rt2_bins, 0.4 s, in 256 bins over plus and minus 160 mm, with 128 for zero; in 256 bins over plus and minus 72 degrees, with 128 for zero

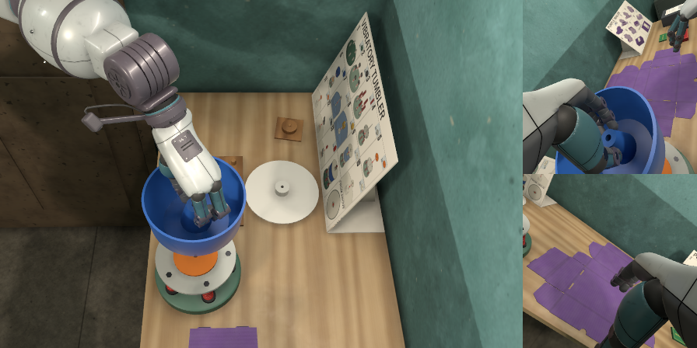R 563 -148 207, 0 -1 -100, 100 0 0, 119, tips 21 -14 152, 30 130 154, 6 130 154. L 709 208 309, 2 1 -100, -63 77 -1, 26, tips 21 -34 153, 34 -82 155, 8 -80 154. Base. Camera 756 -258 1098, 7 55 -83, 100 -8 3

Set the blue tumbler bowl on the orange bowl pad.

0 128 128 128 128 128 128 0 128 128 128 128 128 128 128 128 128 120 131 123 128 128 128 231 128 128 128 128 128 128 128 128 128 128 128 128
